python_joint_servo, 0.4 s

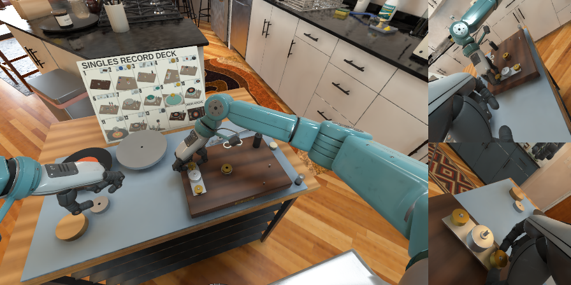R joints 64 26 -66 80 88 -69 -55, 486 -60 59, 0 -1 -100, -12 99 -1, 17, tips 17 23 107, 18 68 107, 7 43 69. L joints 51 55 -45 131 75 -72 -2, 387 151 174, 1 0 -100, -42 91 0, 19, tips 17 -23 106, 17 -70 108, 6 -44 74. Torso joints 308. Base. Head -18 49. Camera 142 -24 561, 63 -20 -75, -30 -95 0
right.servo_j([1.109, 0.448, -1.149, 1.396, 1.543, -1.208, -0.956])
right.gripper.move(0.017)
right.move_thumb(0.017, 0.023, 0.107)
right.move_index(0.018, 0.068, 0.107)
right.move_middle(0.007, 0.043, 0.069)
left.servo_j([0.893, 0.961, -0.782, 2.285, 1.308, -1.261, -0.039])
left.gripper.move(0.019)
left.move_thumb(0.017, -0.023, 0.106)
left.move_index(0.017, -0.070, 0.108)
left.move_middle(0.006, -0.044, 0.074)
torso.move(0.308)
base.move(0.000, 0.000, 0.000)
head.move(-0.310, 0.848)

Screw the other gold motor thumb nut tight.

right.servo_j([1.214, 0.246, -1.179, 1.027, 1.691, -1.547, -1.589])
right.gripper.move(0.011)
right.move_thumb(0.017, 0.026, 0.106)
right.move_index(0.017, 0.064, 0.108)
right.move_middle(0.007, 0.043, 0.075)
left.servo_j([0.893, 0.960, -0.783, 2.287, 1.307, -1.262, -0.037])
left.move_index(0.017, -0.071, 0.108)
